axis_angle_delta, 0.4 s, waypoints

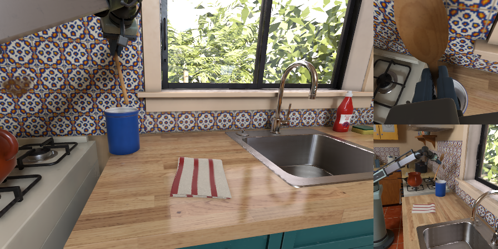R 835 -440 369, 76 30 -58, 39 -92 4, 9. Camera 139 -561 292, 95 -18 -26, -18 -98 2

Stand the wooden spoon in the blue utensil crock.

position: 2.7 2.4 -5.4; rotation: 0.09 -0.99 0.09 17.3; gripper: 0.0
